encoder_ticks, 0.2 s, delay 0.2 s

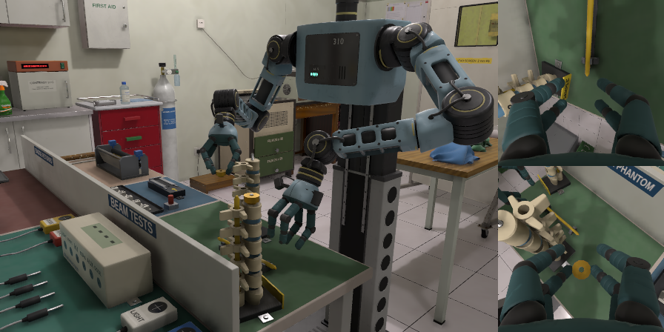R joints -1 31 -20 128 37 -74 81, 433 -112 183, 44 44 -78, 71 -70 0, 43, tips 19 -30 131, 19 30 131, -19 21 132, -19 -20 132. L joints 41 52 -78 112 23 -65 74, 471 191 89, 50 1 -87, -86 -4 -50, 44, tips 19 30 131, 19 -30 131, -19 -30 131, -19 30 131. Torso joints 817. Base. Camera 1064 781 484, -61 -74 -26, -77 64 0
2032,2401,1822,3506,2466,1207,2968,43,19,-30,131,19,30,131,-19,21,132,-19,-20,132,2520,2639,1162,3327,2308,1306,2890,44,19,30,131,19,-30,131,-19,-30,131,-19,30,131,817,0,0,2048

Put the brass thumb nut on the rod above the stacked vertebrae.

2202,2341,1761,3545,2513,1035,3014,44,19,-30,131,19,30,131,-19,6,127,-19,-5,127,2520,2640,1163,3327,2309,1306,2889,44,19,31,131,19,-30,131,-19,-30,131,-19,29,131,817,0,0,2048
